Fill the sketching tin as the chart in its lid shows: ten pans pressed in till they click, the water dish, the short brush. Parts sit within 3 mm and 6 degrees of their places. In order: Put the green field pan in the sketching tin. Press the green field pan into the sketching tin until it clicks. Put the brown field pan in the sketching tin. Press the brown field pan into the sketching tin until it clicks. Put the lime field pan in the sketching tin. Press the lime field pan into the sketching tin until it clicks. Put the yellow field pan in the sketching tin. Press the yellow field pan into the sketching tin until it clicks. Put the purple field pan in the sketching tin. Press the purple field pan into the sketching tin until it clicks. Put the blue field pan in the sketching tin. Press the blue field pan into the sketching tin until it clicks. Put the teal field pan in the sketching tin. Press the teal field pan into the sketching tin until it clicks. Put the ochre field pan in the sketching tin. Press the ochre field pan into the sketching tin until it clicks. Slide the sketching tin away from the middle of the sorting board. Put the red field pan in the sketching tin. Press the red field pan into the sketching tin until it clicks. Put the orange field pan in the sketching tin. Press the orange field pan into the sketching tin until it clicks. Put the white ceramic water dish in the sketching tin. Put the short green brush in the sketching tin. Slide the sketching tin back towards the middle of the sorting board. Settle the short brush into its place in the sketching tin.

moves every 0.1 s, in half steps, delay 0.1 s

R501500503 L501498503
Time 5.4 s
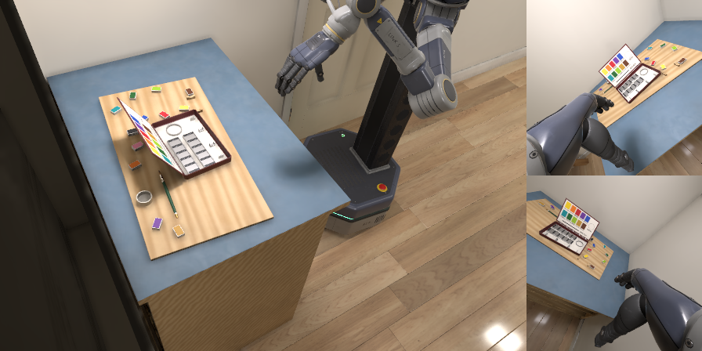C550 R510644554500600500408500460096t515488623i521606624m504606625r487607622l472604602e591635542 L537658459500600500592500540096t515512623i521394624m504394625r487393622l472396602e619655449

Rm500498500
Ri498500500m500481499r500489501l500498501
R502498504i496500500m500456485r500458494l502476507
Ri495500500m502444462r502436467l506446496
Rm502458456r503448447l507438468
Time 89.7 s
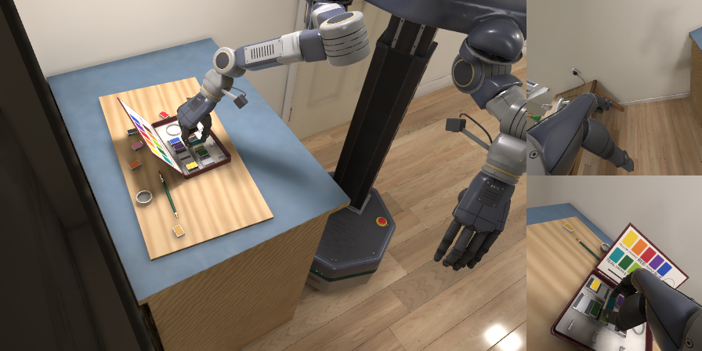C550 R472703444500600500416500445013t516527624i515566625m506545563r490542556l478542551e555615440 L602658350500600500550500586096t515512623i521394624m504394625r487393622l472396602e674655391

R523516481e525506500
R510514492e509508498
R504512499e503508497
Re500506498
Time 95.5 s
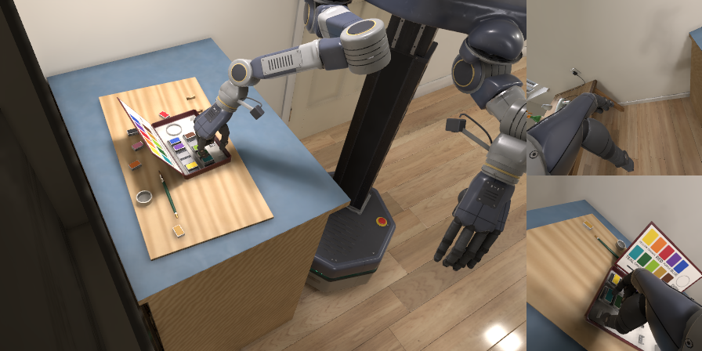C550 R483708442505600504417506445022t515521624i515573625m506543572r490541562l479539556e565619440 L602658350500600500550500586096t515512623i521394624m504394625r487393622l472396602e674655391

R500516502m500500502r500500502
R499520504r500500502
R501526504m500501501r500500502l500500502
R503528505
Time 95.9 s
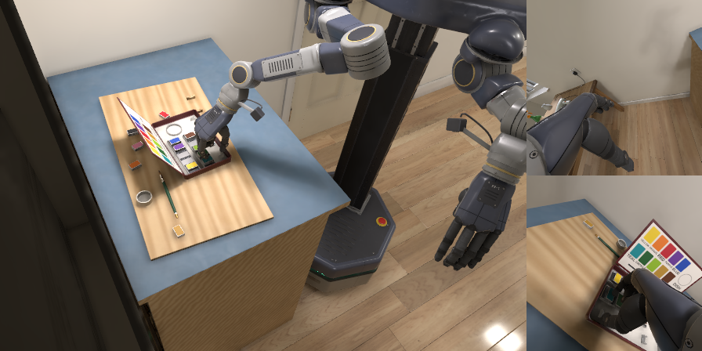C550 R482709442504600503417505445021t515521624i515571625m506543574r490541564l478539558e565621439 L602658351500600500550500586096t515512623i521394624m504394625r487393622l472396602e674655391

R505520505i500503501r500499501l501500501
R505510505i500504502
R503498505i500504502
R503488505
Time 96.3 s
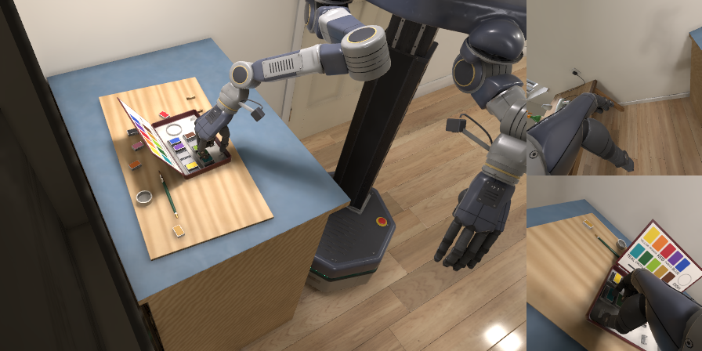C550 R483709442504600503417505445022t515521624i515571625m506544574r490540566l479539559e565621439 L602658350500600500550500586096t515512623i521394624m504394625r487393622l472396602e674655391

R501488502i499504501e497480505
Ri500500499
Ri500498499
hold
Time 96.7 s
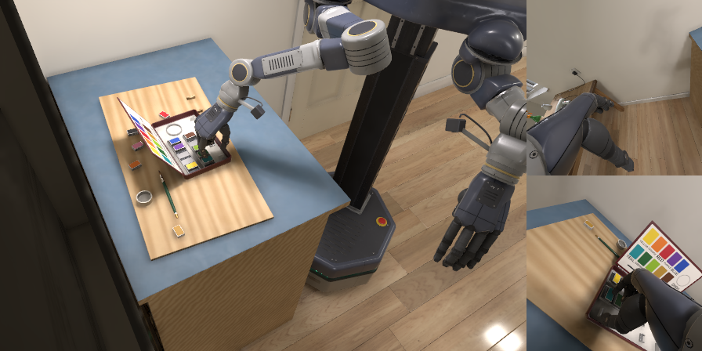C550 R483707442505600504417507445024t515521624i515574626m506544574r490540566l479539559e565618440 L602658350500600500550500586096t515512623i521394624m504394625r487393622l472396602e674655391

R498496501t500496500i500503500
R496482491500498500500t500495500i500505500e508504500
R493466476500494500500e516506500
R490460456501484502500e510508500
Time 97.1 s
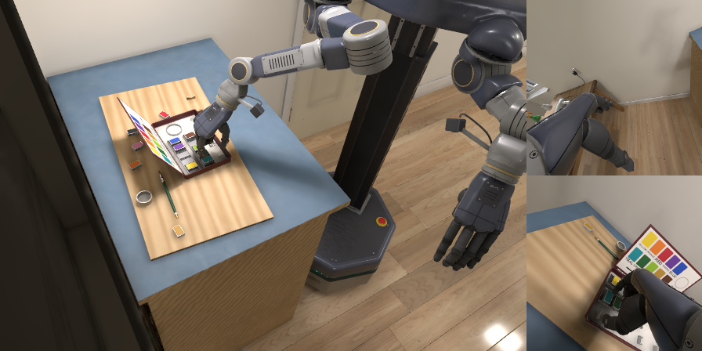C550 R482705440505600504418507443028t515517624i515577625m506544574r490540566l479539559e566618440 L602658350500600500550500586096t515512623i521394624m504394625r487393622l472396602e674655391

R485460443503474505500e509522496
R484466439503468505500
R483474443503466505500
R480480444501466504500
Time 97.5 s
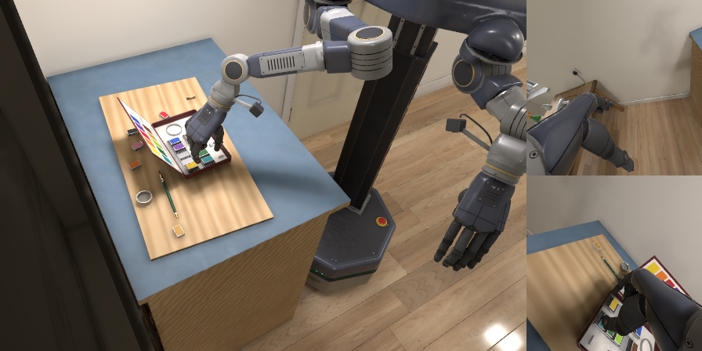C550 R479697427501600507431506428030t515516624i515578625m506544574r490540566l479539559e568621440 L602658350500600500550500586096t515512623i521394624m504394625r487393622l472396602e674655391

R476486443501464504500
R474492445501464506500e456506494
R472492446501466506500e454502495
R475484447501466506500
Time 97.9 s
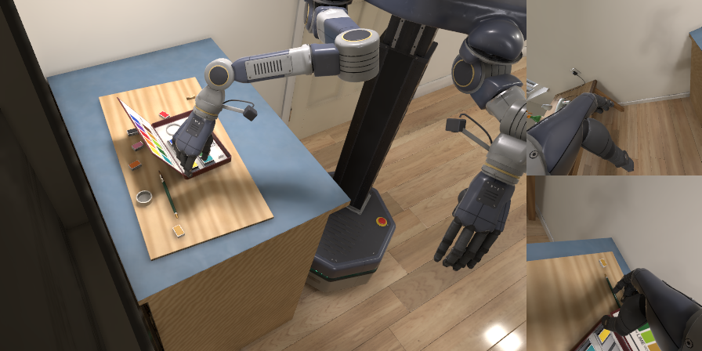C550 R474694414495600508452505412030t515516624i515578625m506544574r490540566l479539559e561622438 L602658350500600500550500586096t515512623i521394624m504394625r487393622l472396602e674655391

R479474450499464506500
R484464455499464506500
R487456458499466506500
R491452459499466506500
